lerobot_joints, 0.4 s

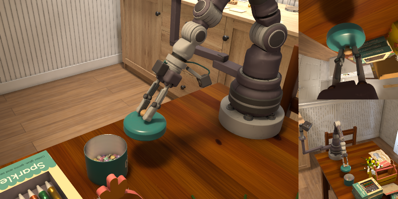R joints 21 21 16 122 6 3 -2, 326 -45 133, 57 -8 -82, 14 99 0, 19. Camera 642 393 481, -51 -69 -51, -81 59 1
{"j1.pos": 21.0, "j2.pos": 20.6, "j3.pos": 16.4, "j4.pos": 122.1, "j5.pos": 6.2, "j6.pos": 2.7, "j7.pos": -1.7, "grip.pos": 21}

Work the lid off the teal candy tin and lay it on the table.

{"j1.pos": 20.1, "j2.pos": 32.6, "j3.pos": 14.8, "j4.pos": 136.3, "j5.pos": 7.4, "j6.pos": -22.9, "j7.pos": -1.3, "grip.pos": 0}
